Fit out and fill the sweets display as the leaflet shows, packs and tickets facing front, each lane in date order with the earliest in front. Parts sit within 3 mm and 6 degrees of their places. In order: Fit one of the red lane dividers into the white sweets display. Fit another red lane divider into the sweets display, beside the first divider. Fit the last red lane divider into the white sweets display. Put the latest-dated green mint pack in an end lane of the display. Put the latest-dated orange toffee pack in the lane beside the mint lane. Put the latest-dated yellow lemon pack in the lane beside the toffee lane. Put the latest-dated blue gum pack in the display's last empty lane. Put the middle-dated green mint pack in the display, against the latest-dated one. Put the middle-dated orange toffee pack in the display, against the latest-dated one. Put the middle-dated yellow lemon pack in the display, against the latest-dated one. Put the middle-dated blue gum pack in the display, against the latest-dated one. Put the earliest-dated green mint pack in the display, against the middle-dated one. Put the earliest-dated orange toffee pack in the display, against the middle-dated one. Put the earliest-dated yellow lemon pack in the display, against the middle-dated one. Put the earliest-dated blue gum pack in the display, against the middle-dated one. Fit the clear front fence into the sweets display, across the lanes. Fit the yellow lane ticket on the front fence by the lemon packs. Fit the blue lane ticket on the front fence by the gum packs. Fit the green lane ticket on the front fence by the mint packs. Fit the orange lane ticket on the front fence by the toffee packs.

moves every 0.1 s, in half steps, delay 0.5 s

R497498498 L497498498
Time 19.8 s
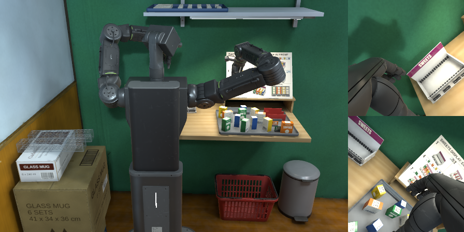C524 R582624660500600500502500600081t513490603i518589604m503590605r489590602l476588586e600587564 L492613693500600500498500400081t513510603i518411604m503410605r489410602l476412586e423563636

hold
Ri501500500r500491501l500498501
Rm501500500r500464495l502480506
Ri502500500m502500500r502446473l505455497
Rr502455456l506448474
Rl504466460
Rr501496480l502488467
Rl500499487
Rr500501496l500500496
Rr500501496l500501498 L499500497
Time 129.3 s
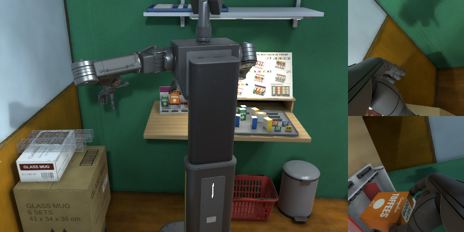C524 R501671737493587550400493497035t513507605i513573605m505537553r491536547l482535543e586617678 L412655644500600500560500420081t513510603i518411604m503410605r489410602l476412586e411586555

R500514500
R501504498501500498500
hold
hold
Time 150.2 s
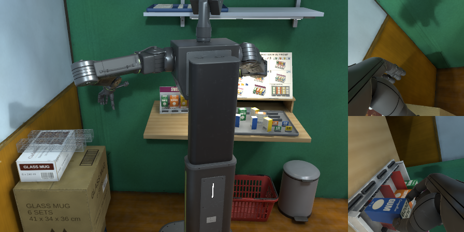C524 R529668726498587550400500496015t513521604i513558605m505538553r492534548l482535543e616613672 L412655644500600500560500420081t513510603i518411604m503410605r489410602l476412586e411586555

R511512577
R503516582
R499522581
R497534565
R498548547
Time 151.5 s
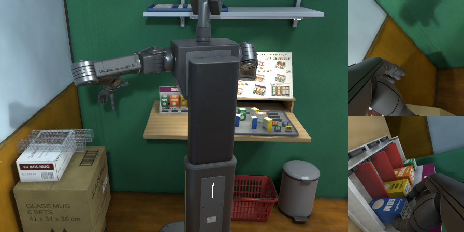C524 R530680748488586550401488496015t513521604i513558605m505538553r492534548l482535543e601620674 L412655644500600500560500420081t513510603i518411604m503410605r489410602l476412586e411586555

Rt500503499i500497499l500500499
Rt500499500i500501500r500499500l500500501
Rt500499500i500501500r500499500l500500501
Rt500498500i500502500
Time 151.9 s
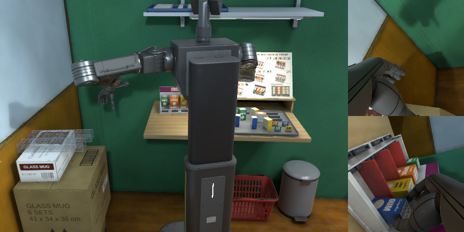C524 R530680748489586550401489496015t513521604i513558605m505538553r492534548l482535543e601620674 L412656644500600500560500420081t513510603i518411604m503410605r489410602l476412586e411586555

Rt500498500i500502500
Rt500497500i500502500
Rt500498500
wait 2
R503496499
R503484499
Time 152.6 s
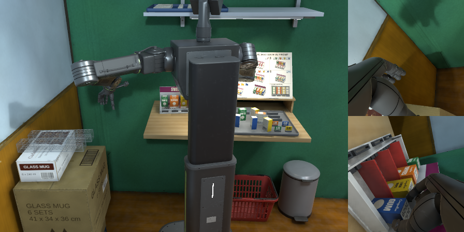C524 R530681748489586550401489496019t513518604i513562605m505538553r492534548l481535544e601620674 L412656644500600500560500420081t513510603i518411604m503410605r489410602l476412586e411586555

R503470495e514478507
R510458478500498500500e537468506
R520452456498494499500
R539462420499484497500m500499504r500500502l501499502
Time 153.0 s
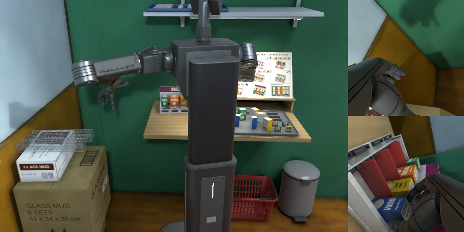C524 R530680748489586550401489496021t513517604i513562605m505538553r492534548l481535544e601620674 L412656644500600500560500420081t513510603i518411604m503410605r489410602l476412586e411586555

R556478391499478497500m500498506r500501504
R569492368501472496500m500499507r500500504l501498503
R573498359501470496500m500500505l501498503e609478441
R575500355501468496500m500501504r500500502e603474436
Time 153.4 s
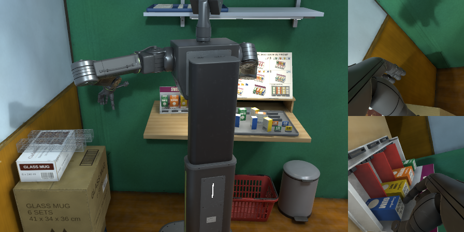C524 R531675745489586550401490495021t513517604i513562605m505538553r492534548l481535544e606615675 L412656644500600500560500420081t513510603i518411604m503410605r489410602l476412586e411586555

R575502355499468494500r500500502e596472432
R573502354498468496500l500500501e588470429
R573500354498468496500r500500502e583464426
R573500354501468496500e577458424
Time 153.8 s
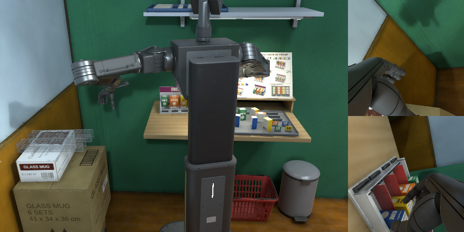C524 R540672727484586549402492482020t513516604i513562605m505536560r492534552l482533547e624612667 L412655644500600500560500420081t513510603i518411604m503410605r489410602l476412586e411586555

R575500355501468496500r500500502l500500501
R573500354501468496500
R573500354501468496500l500501501
R572500356501468496500
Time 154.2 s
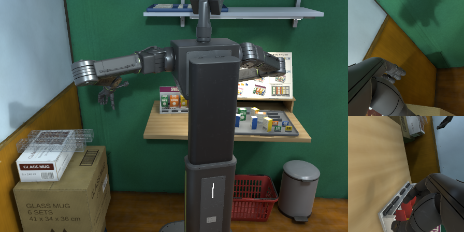C524 R552673703478586546406495465021t513516604i513562605m505537562r492534554l482532549e639606656 L412655644500600500560500420081t513510603i518411604m503410605r489410602l476412586e411586555

R571504362501470496500
R559520383499474497500
R544534412501480498500
R527532446
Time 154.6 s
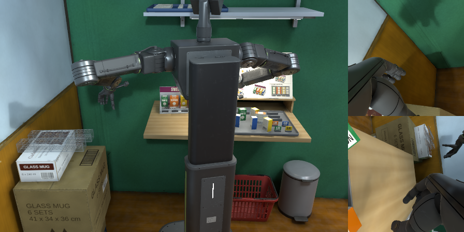C524 R562673683474586543413498452021t513516604i513562605m505537562r492534555l482532549e648601646 L412655644500600500560500420081t513510603i518411604m503410605r489410602l476412586e411586555

hold
hold
hold
hold
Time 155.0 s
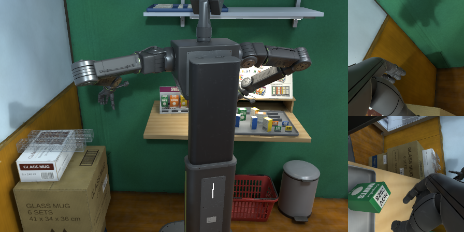C524 R573675660468586540422500438021t513516604i513562605m505537562r492534556l482533550e656591633 L412655644500600500560500420081t513510603i518411604m503410605r489410602l476412586e411586555

Rt500497500i500503500
Rt500491500i500508500
Rt500488500i500511500
hold
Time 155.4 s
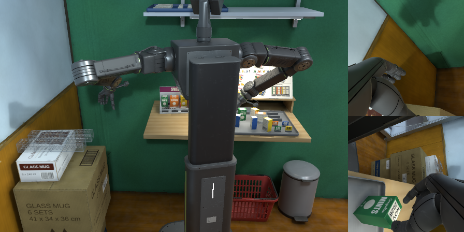C524 R574678657468586539423500436021t513516604i513562605m505537562r492534556l482533550e656591633 L412655644500600500560500420081t513510603i518411604m503410605r489410602l476412586e411586555

Rt500495500
hold
hold
hold
hold
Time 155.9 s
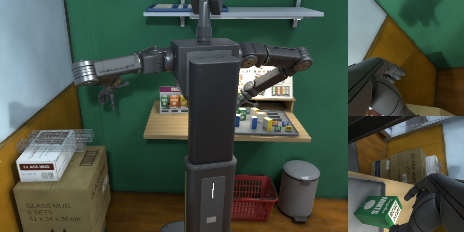C524 R574678657468586539424500436036t512506604i513572606m505537562r492534556l482533550e656591633 L412655644500600500560500420081t513510603i518411604m503410605r489410602l476412586e411586555

hold
R501502498
R503520499498498499500
R503536502
R503534502
R503522499
R501508498
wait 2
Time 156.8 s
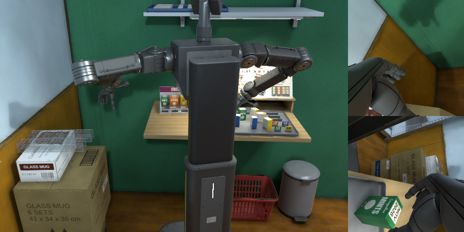C524 R575679657468587538424500435038t512504604i513574605m505537562r492534556l482533550e655593633 L412655644500600500560500420081t513510603i518411604m503410605r489410602l476412586e411586555

Rt500504500i500498500
Rt500506500i500492500
Ri500490500
Rt500504500i499495500
